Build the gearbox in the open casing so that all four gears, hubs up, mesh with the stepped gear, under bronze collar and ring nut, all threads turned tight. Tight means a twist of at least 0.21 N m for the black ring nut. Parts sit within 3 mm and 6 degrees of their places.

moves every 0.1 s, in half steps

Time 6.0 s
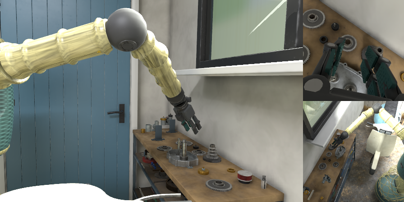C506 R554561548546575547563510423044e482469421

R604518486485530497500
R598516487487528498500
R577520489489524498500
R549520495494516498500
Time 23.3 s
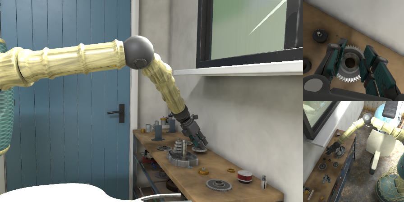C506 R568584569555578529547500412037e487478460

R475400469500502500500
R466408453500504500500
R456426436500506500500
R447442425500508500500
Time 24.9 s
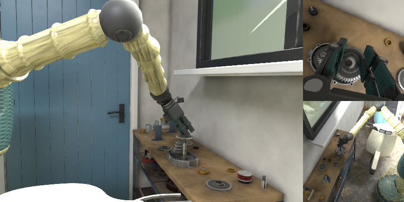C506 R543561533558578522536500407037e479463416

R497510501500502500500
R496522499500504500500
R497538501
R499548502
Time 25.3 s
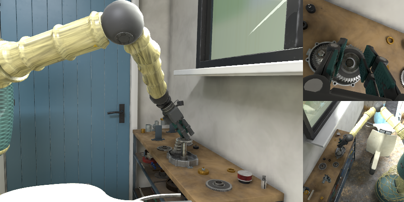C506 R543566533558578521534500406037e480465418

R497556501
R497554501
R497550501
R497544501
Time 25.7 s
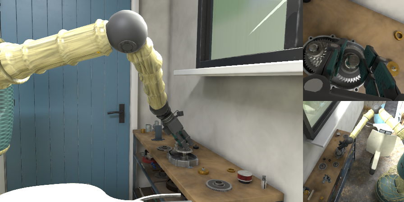C506 R543579533558579521534500406037e483471421

R497530501
R498518499
hold
R497502501498500499510
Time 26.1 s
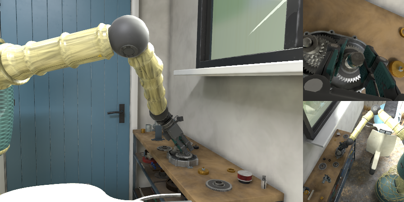C506 R543584533558578522534500406037e484473423

R497502501498500499509
hold
hold
hold
hold
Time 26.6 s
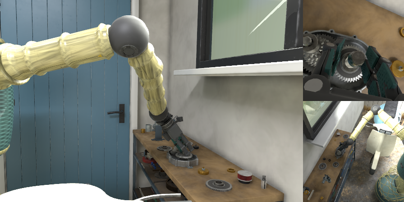C506 R543584533558578521534500406046e484473423

hold
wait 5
R500482500
R500462500
R499436502
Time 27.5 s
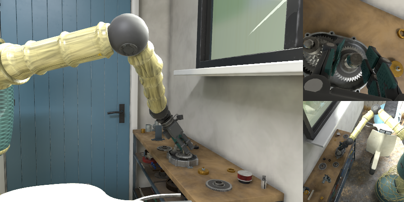C506 R543580533558578521534500406046e483471422

R498418503
R492414509
R483424518500498500505
R466452540500494500500
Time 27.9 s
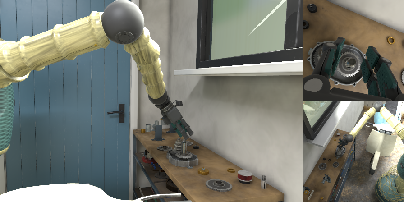C506 R541563534558578522535500406046e480463418

R447482561499490502500
R436510573499488502500
R437526576499488502500
R445534578499488502500
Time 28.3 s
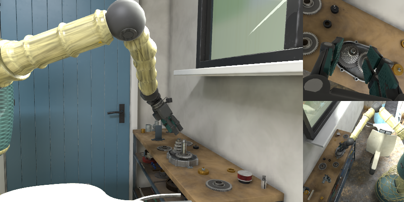C506 R530563547556579525541500409051e481460430

R456538583499488502500
R470540591499488502500
R484538595501486503500
R495540596501486503500
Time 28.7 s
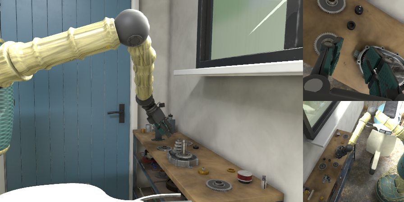C506 R522572568552580530551499414051e484463449

R503544589500488500500
R505550578500490500500
R504554565502492501500
R504550541502494501500
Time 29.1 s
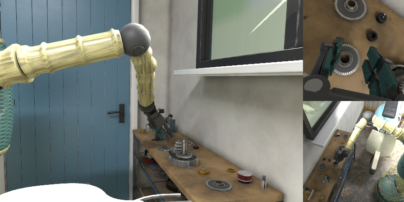C506 R523583586549581533557500418051e485470467

R503538514
R502518501
hold
hold
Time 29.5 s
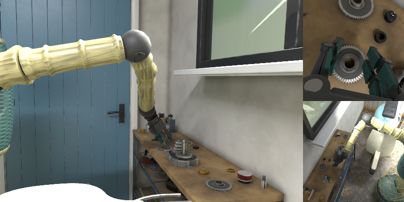C506 R523588588548581534558500418051e485473470

R500506500
R500514500
R500516500
R500514500
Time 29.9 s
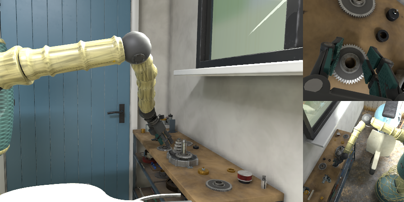C506 R523591588548581534558500418051e485475471

hold
hold
hold
R498500499500500500475
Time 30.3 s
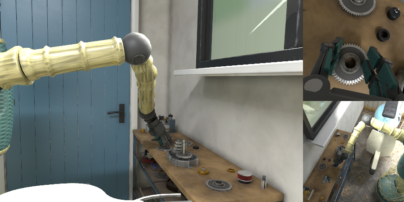C506 R523592588548581534558500418051e485476471

hold
hold
hold
hold
hold
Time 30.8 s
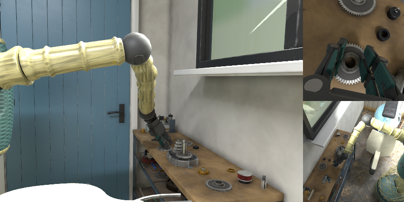C506 R523592588548581534558500418037e485476471

R500482500
R501460498
R504430491
R506410477500502500500
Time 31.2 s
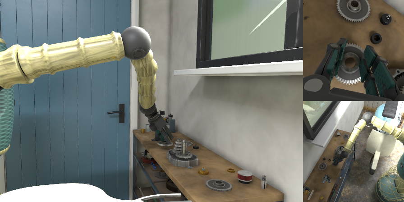C506 R524582586548581534558500418037e485471468

R512406457500504500500
R520416439498506499500
R528432423500508500500
R533446411500508500500e493478406
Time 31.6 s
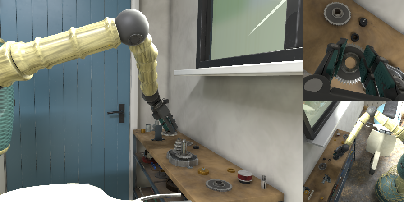C506 R528567574550580532554500416037e483460453

R536460404500508500500e494492402
R537468399500510500500
R535476398498510499500
R536480401498510499500
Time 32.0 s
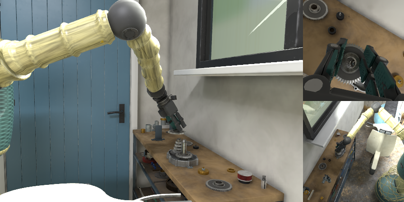C506 R536560553552580529549500413037e481459432

R533488404500510500500
R531498412500508500500
R522512435500506500500
R511520466
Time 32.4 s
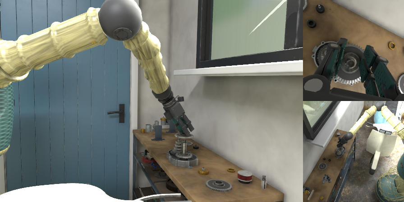C506 R543561533553580526544501410037e479462416

R502512489
hold
hold
R497496501
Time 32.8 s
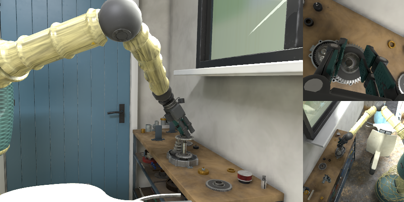C506 R543562533553580526543500410037e479463415

R499500502
R499514502
R497528501498502499500
R496544499
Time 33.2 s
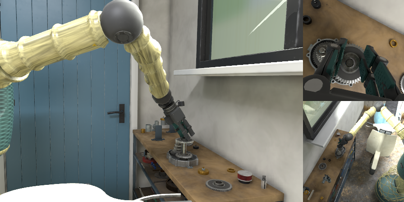C506 R543566533554580525543500410037e480464416

R497552501
R498554499
R498546499
R498534499
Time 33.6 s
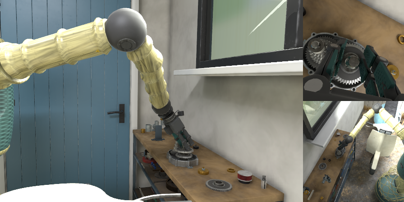C506 R543578533554580525543500410037e482469420

R497520501
R497508501
R497500501500500500510
R498500499500500500509
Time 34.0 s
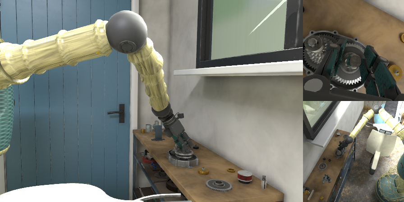C506 R543580533554580525542500409045e482470421

hold
hold
hold
hold
R499482502
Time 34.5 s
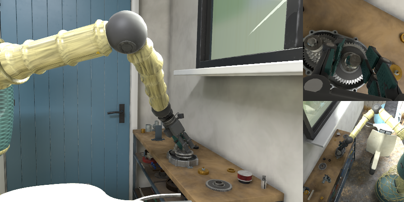C506 R543580533554580525543500410046e482470421

R499464502
R499440502
R499424497
R505428482500502500500
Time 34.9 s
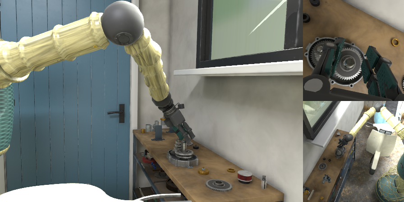C506 R543566532554580525543500410046e480465417

R515448460499504502505
R526478433499508502500
R534500414500510500500
R537518406500510500500
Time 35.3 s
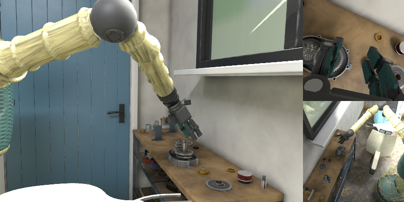C506 R549563516555581522537500407051e476465405

R536524408500510500500e483538433
R534530407500512500500
R536532408498512499500
R534534410498510499500
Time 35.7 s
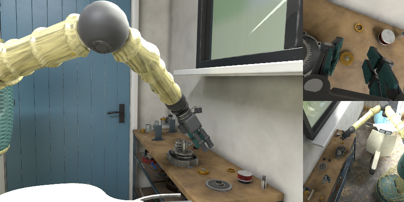C506 R557569499556581518530500405051e472473391

R533536411500510500500
R533540411500510500500
R531542415500510500500
R527548424498510499500
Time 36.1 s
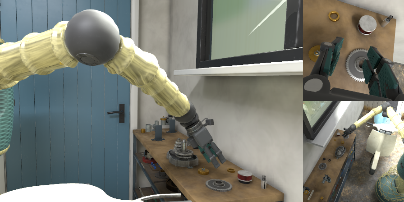C506 R565579477557581513522500403051e468481382

R525550435498508499500
R515544460
R505534482500502500500
R499516497
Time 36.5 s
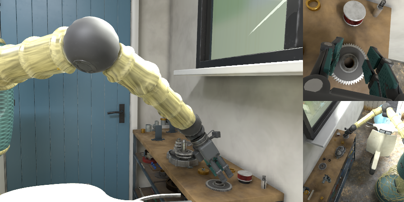C506 R568588469557581512520501402051e468485380

hold
hold
R495496504
hold
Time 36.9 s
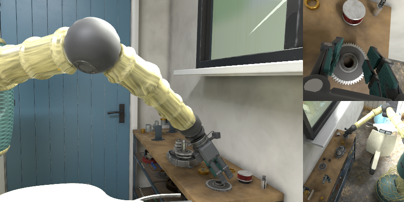C506 R568589469558581512520500402051e468485380

hold
R497498505
R497498505
hold
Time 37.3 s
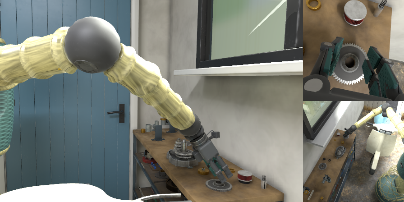C506 R568588470558581512520500402051e468484380

R497500501
hold
hold
R500508500
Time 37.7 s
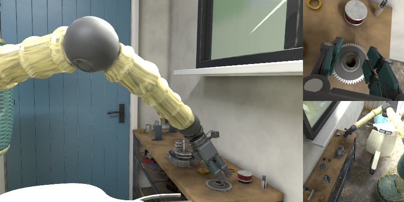C506 R567588470558581512520500402051e468485380

R501514498
R501516498
R500514500
R498508503
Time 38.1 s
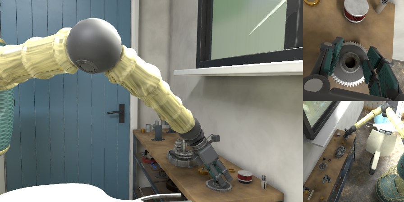C506 R568592469557581512519500402051e469485382

R498500503
hold
R496496502500500500475
hold
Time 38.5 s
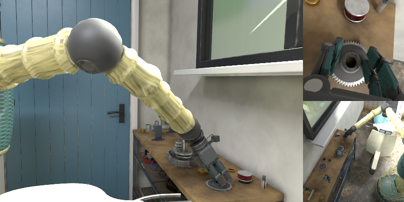C506 R568592470557581512520500402043e469485382

hold
hold
hold
hold
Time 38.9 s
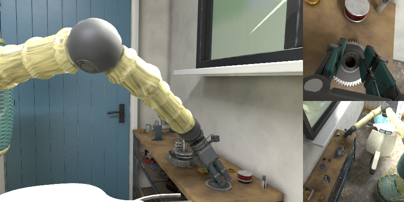C506 R568592470557581512520500402037e469485382

hold
R500498500
R501498498
hold
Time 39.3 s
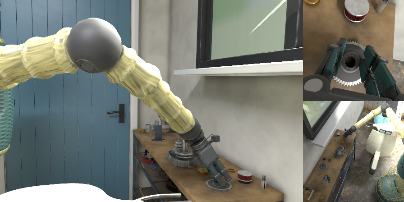C506 R568592470557581512520500402037e469485382

hold
hold
R499484502
R497466508
R487446530500496500500
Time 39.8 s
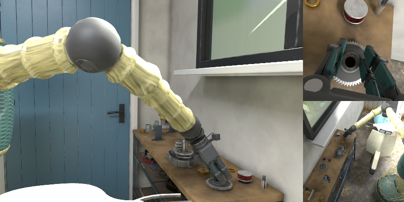C506 R568589470557581512520500402037e469484381

R477432552498494499500
R469430571498492499500
R464436585500490500500
R462442592500490500500
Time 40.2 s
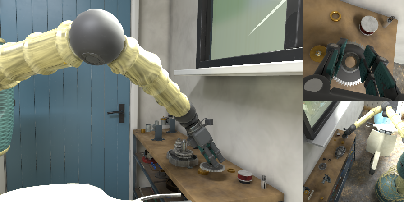C506 R564578480557581514524500403037e469478384

R461444594500490500500
R459448593498488499500
R459450593498488499500
R460454591500488500500
